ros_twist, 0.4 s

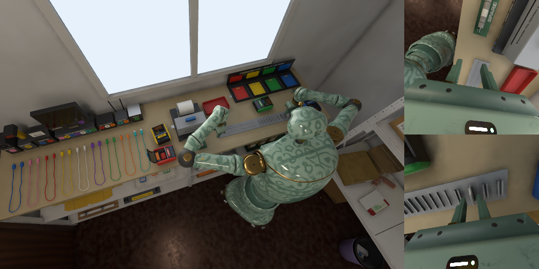R 421 -309 876, -1 0 -100, -4 -100 0, 24. L 375 294 997, -1 0 -100, 100 3 -1, 43. Base. Camera -102 591 2043, 42 -18 -89, -33 -94 3

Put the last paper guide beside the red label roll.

right_twist: {linear: {x: 0.000, y: 0.000, z: -0.001}, angular: {x: 0.00, y: 0.00, z: 0.00}}
right_gripper: {position: 0.000}
left_twist: {linear: {x: 0.000, y: 0.000, z: 0.000}, angular: {x: 0.00, y: 0.00, z: 0.00}}
left_gripper: {position: 0.043}
cmd_vel: {linear: {x: 0.000, y: 0.000}, angular: {z: 0.000}}
